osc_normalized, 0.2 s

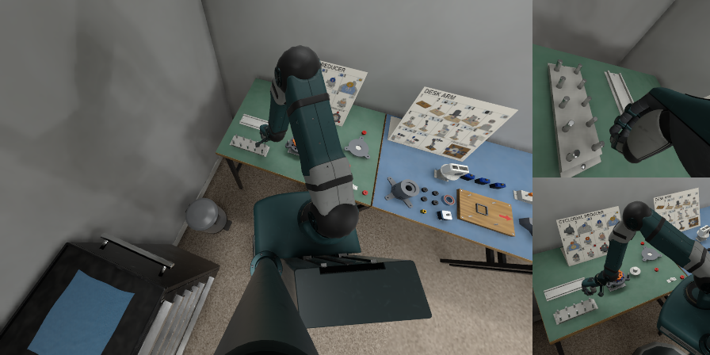R 544 140 89, 0 0 -100, 97 25 0, 0, tips 17 44 120, 23 53 123, 6 54 122. Base. Camera -4 169 926, 36 -2 -93, -7 -100 0

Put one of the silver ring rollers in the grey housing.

[-0.009, 0.002, -0.117, 0.000, 0.000, 0.000, 0.71, -0.007, -0.062, 0.029, 0.005, 0.038, 0.014, 0.001, 0.033, 0.016, 0.000, 0.000, 0.000]
